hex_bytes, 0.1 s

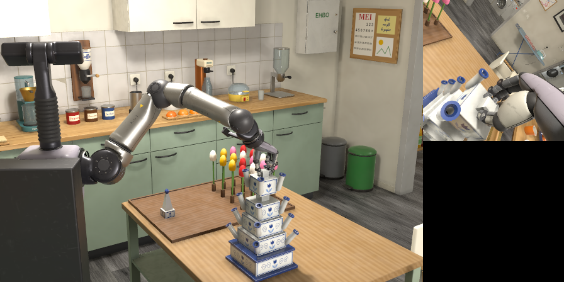R 158 516 1402, 0 100 0, 86 0 51, 17, tips 13 22 104, 21 51 105, 6 51 105, -8 36 46. Base. Camera 833, 0 28 96, 100 1 0

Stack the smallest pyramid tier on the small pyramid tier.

8067F58057E67CB801F96800800800800800800800800800800800800800800800
